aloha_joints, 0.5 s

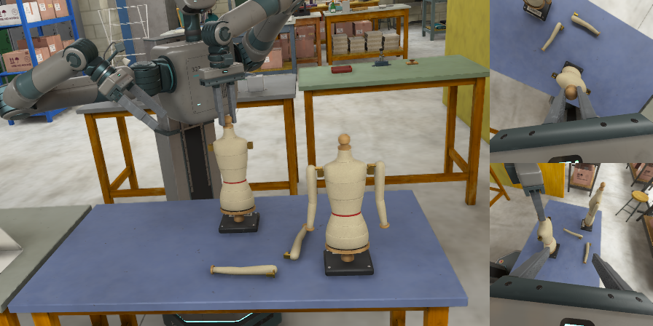R joints 83 96 -57 123 -61 72 -19, 453 -408 430, 43 51 -74, 77 -64 0, 108. L joints 125 -8 -105 90 -54 74 77, 463 -182 367, 0 0 -100, -18 -98 0, 28. Torso joints 677. Base. Camera 1615 -989 759, -75 56 -36, 62 77 -10
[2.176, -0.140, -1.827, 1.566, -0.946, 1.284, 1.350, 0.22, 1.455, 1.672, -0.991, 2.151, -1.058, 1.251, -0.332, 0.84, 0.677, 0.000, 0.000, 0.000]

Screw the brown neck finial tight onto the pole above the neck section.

[2.004, -0.110, -1.631, 1.575, -1.144, 1.465, 0.091, 0.00, 1.456, 1.673, -0.991, 2.152, -1.057, 1.250, -0.333, 0.84, 0.677, 0.000, 0.000, 0.000]
